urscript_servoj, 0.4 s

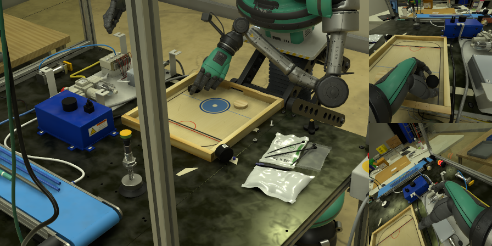R joints 9 67 25 144 -125 73 -68, 494 -247 1000, 53 64 -56, 70 -70 -14, 96, tips 15 -12 123, 21 106 124, 4 106 125, -13 107 122, -28 104 102. L joints 35 16 -59 133 -12 -98 96, 421 -59 808, 24 -50 -83, -90 -43 -1, 29, tips 16 -16 125, 15 -78 125, 6 -44 74, -10 -40 66, -22 -39 59. Torso joints 150. Camera 1630 998 1672, -63 -58 -53, -65 76 -6
servoj([0.1487, 1.1756, 0.4423, 2.5124, -2.1839, 1.2781, -1.1818]) # right
rq_move(0) # right
set_thumb([0.015, -0.012, 0.123]) # right
set_index([0.021, 0.106, 0.124]) # right
set_middle([0.004, 0.106, 0.125]) # right
set_ring([-0.013, 0.107, 0.122]) # right
set_little([-0.028, 0.104, 0.102]) # right
servoj([0.6029, 0.2725, -1.0338, 2.3158, -0.2156, -1.7052, 1.6784]) # left
rq_move(177) # left
set_thumb([0.016, -0.016, 0.125]) # left
set_index([0.015, -0.078, 0.125]) # left
set_middle([0.006, -0.044, 0.074]) # left
set_ring([-0.010, -0.040, 0.066]) # left
set_little([-0.022, -0.039, 0.059]) # left
set_torso([0.150])

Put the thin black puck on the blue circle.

servoj([0.6037, 0.2727, -1.0349, 2.3138, -0.2170, -1.7048, 1.6780]) # left
rq_move(235) # left
set_thumb([0.016, -0.028, 0.123]) # left
set_index([0.016, -0.065, 0.124]) # left
set_middle([0.006, -0.043, 0.072]) # left
set_ring([-0.010, -0.040, 0.063]) # left
set_little([-0.021, -0.039, 0.057]) # left
